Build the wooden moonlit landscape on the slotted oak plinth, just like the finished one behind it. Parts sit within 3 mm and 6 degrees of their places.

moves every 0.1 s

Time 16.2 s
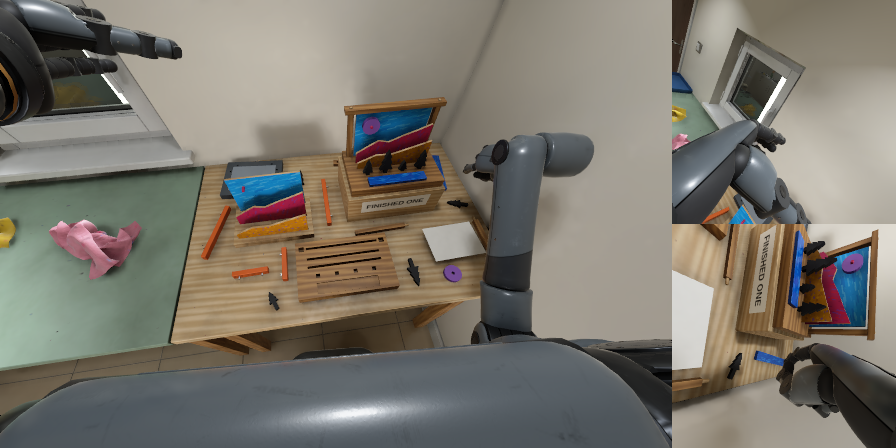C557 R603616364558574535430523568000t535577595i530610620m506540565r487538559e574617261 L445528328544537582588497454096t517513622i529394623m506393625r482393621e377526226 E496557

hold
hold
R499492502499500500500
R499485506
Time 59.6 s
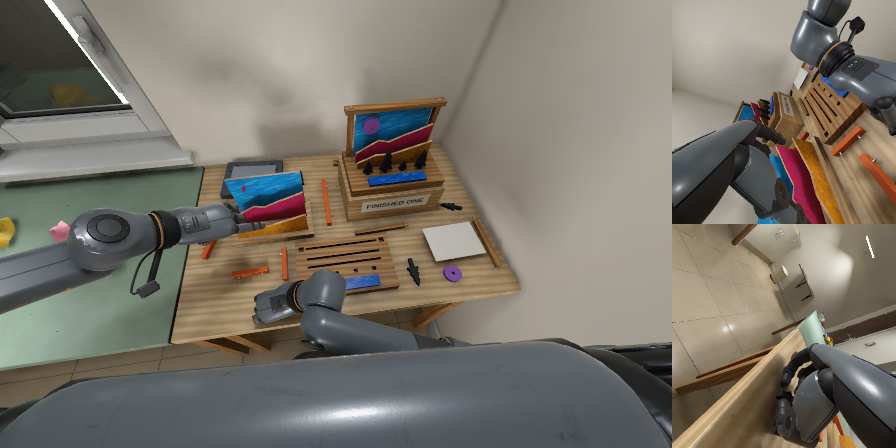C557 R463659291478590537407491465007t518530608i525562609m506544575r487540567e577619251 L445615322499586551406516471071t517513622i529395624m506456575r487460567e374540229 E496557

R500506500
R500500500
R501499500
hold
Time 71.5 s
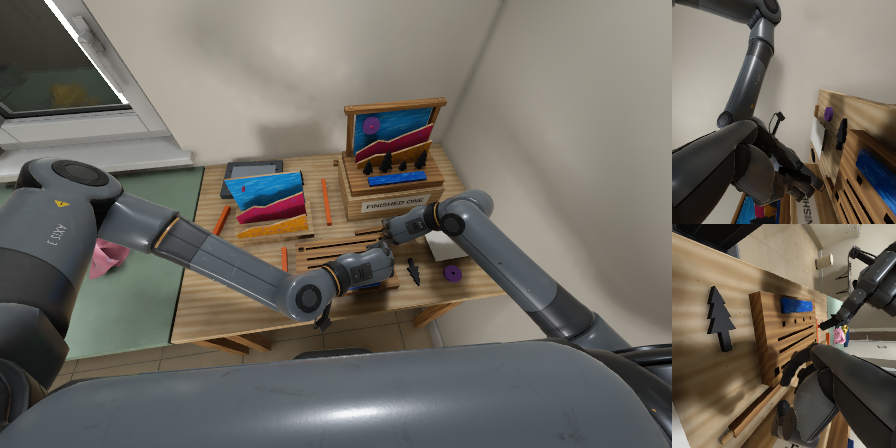C557 R542644340488576563412522457008t517529608i525564609m506544575r487540566e608601244 L526625312528559576407535508000t516464623i524445624m506455563r486457556e413564300 E496557

L497504499496511514500
L497503499496511515500
L497504500496511515500t508480492e510463510
L498504500496511514500
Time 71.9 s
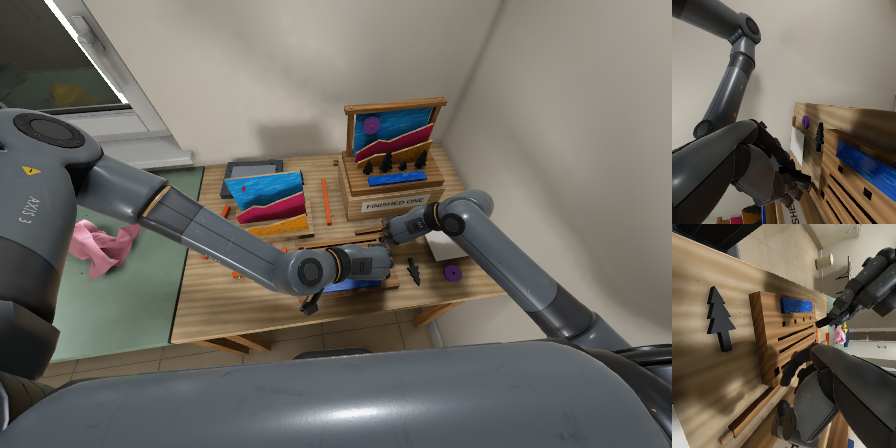C557 R542644340488576563412522457008t517529608i525564609m506544575r487540566e608601244 L525627311526569567404515522000t516464623i524445624m506455563r486457556e415550304 E496557

L498504499496512513500
L496504499496513512500
L495506499496514512500
L495506500496515511500
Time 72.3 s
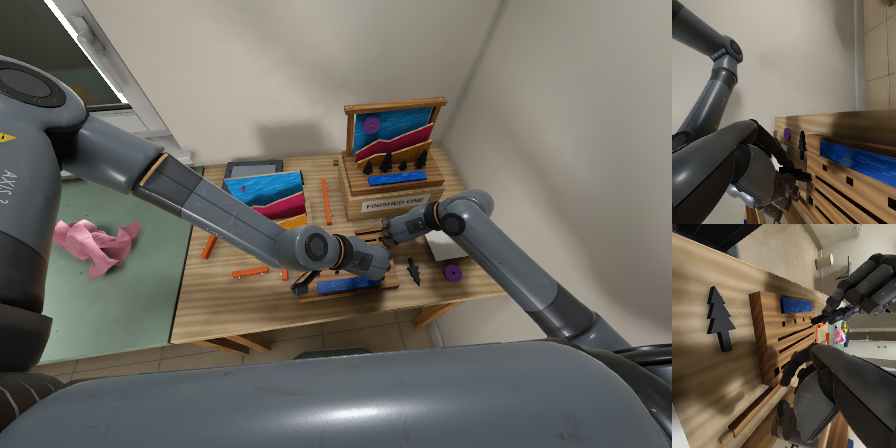C557 R542644340488576563412522457008t517529608i525564609m506544575r487540566e608601244 L523630310525578557410497543000t518464623i524445624m506455563r486457556e420538306 E496557

L495506500496515511500
L495507500497516509500
L494507499497516507500
L492507500497517505500t505480492
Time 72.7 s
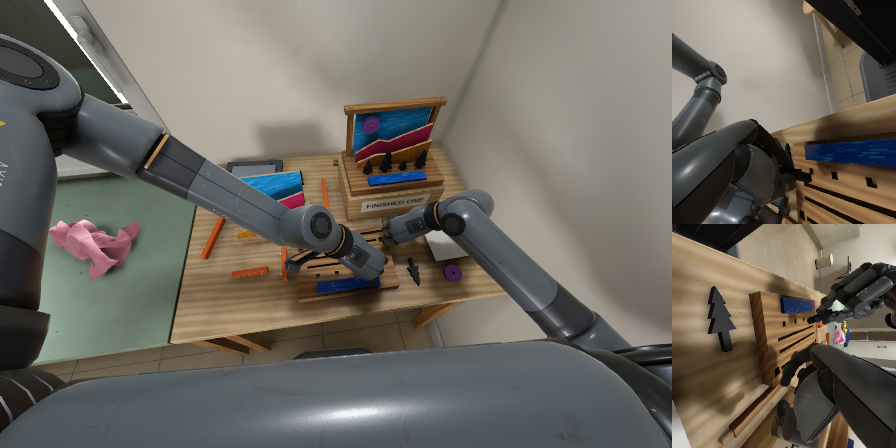C557 R542644340488576563412522457008t517529608i525564609m506544575r487540566e608601244 L521633310527584547424489564000t518464623i524445624m506455563r486457556e423533307 E496557

L491508500497518504500
L491509500498518501500
L491509500499517498500e482526495
L491508500500515497500e481528494
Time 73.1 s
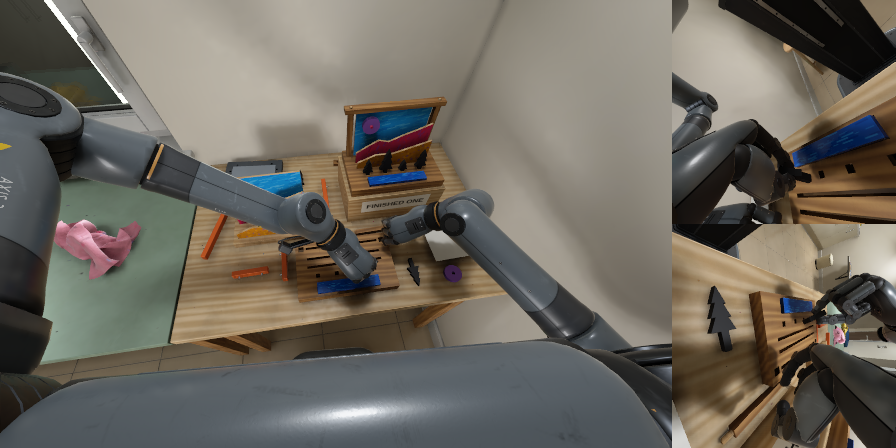C557 R542644340488576563412522457008t517529608i525564609m506544575r487540566e608601244 L518637309537585538441490580000t517464623i524445624m506455563r486457556e417541305 E496557

L491507500500513497500e485523493
L494506500500509497500e492515496
L497504500500506498500
L499501500499503499500
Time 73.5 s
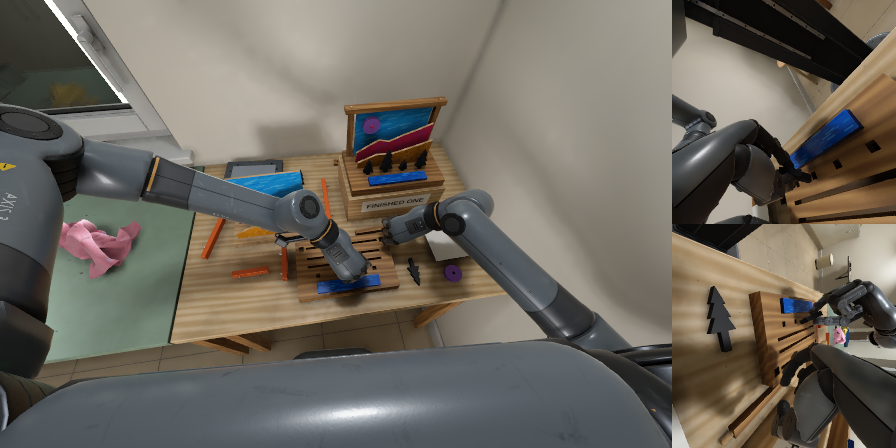C557 R542644340488576563412522457008t517529608i525564609m506544575r487540566e608601244 L515639309546583531454492589000t517464623i524445624m506455563r486457556e413548303 E496557

R500499500
hold
hold
L500501500501500500500
L500503499502501500500
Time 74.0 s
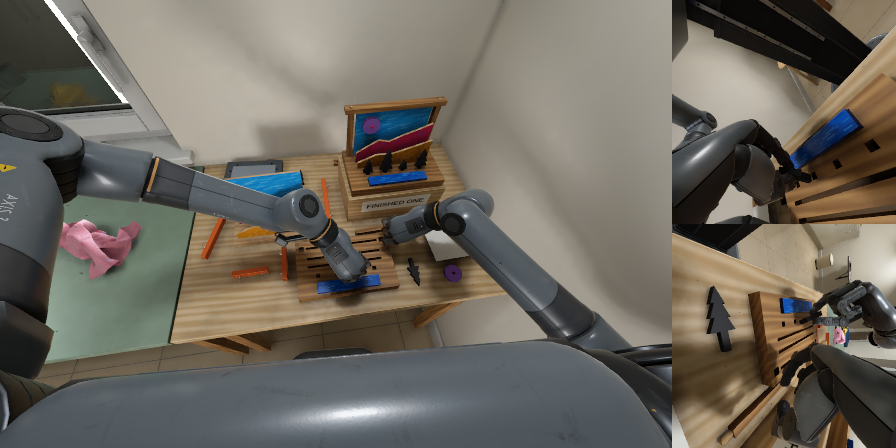C557 R542644340488576563412522457008t517529608i525564609m506544575r487540566e608601244 L515639309546583531454492589000t517464623i524445624m506455563r486457556e413548303 E496557

L501504499502503500500
L501505499502503500500
L501505499502502500500
L500505499
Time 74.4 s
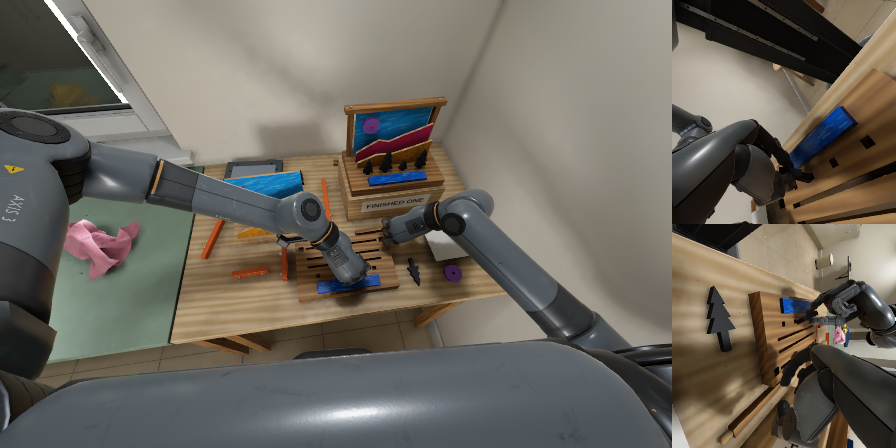C557 R542644340488576563412522457008t517529608i525564609m506544575r487540566e608601244 L515641309547582532458489590000t517464623i524445624m506455563r486457556e414549303 E496557

L500504500
hold
L500501499499500500500
L500501497498500499500
